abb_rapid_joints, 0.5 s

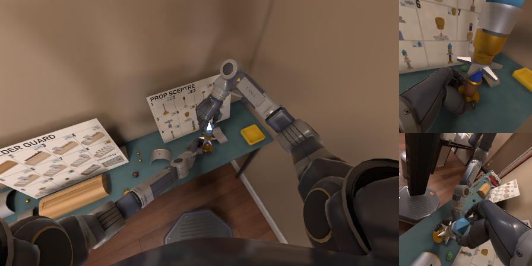R joints 24 56 -59 64 -96 101 89, 475 -92 1022, 0 1 -100, -56 83 1, 34, tips 15 13 125, 15 80 126, 7 44 74, -10 40 65, -21 39 60. L joints 20 18 -78 59 -40 -16 126, 477 -89 815, 15 -71 -69, -98 -19 -1, 29, tips 21 -16 125, 17 -76 125, 6 -45 63, -10 -43 56, -22 -42 51. Torso joints 726. Base. Camera 98 -7 1573, 53 -7 -84, -12 -99 0
T_ROB_R: MoveAbsJ [24.0,56.5,-58.8,63.7,-96.0,101.1,89.1], vmax, fine, tool0;
T_ROB_R: g_MoveTo 33.7;
T_ROB_R: Set_thumb [14.9,13.4,124.6];
T_ROB_R: Set_index [14.6,80.5,125.5];
T_ROB_R: Set_middle [6.6,43.7,74.4];
T_ROB_R: Set_ring [-10.0,39.8,65.5];
T_ROB_R: Set_little [-21.5,39.3,59.7];
T_ROB_L: MoveAbsJ [20.2,17.6,-78.0,59.2,-39.7,-15.8,126.3], vmax, fine, tool0;
T_ROB_L: g_MoveTo 29.3;
T_ROB_L: Set_thumb [21.5,-16.0,124.6];
T_ROB_L: Set_index [17.4,-75.8,125.1];
T_ROB_L: Set_middle [6.3,-44.7,62.6];
T_ROB_L: Set_ring [-10.4,-43.1,55.8];
T_ROB_L: Set_little [-22.0,-41.8,51.1];
Set_torso [725.6];
Set_base [0.0,0.0,0.0];

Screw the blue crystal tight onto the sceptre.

T_ROB_R: MoveAbsJ [22.8,54.0,-53.9,64.3,-100.4,102.9,90.0], vmax, fine, tool0;
T_ROB_R: g_MoveTo 24.5;
T_ROB_R: Set_thumb [15.0,15.8,124.7];
T_ROB_R: Set_index [14.6,70.0,125.6];
T_ROB_R: Set_middle [6.6,43.7,74.5];
T_ROB_R: Set_ring [-10.1,39.9,65.0];
T_ROB_R: Set_little [-21.2,39.3,59.7];
T_ROB_L: MoveAbsJ [17.4,18.0,-76.6,56.8,-40.2,-16.1,127.8], vmax, fine, tool0;
T_ROB_L: g_MoveTo 14.4;
T_ROB_L: Set_thumb [16.1,-31.6,122.4];
T_ROB_L: Set_index [16.2,-65.3,123.9];
T_ROB_L: Set_ring [-10.6,-43.4,55.6];
T_ROB_L: Set_little [-21.4,-41.1,51.2];
Set_base [0.1,0.0,0.0];
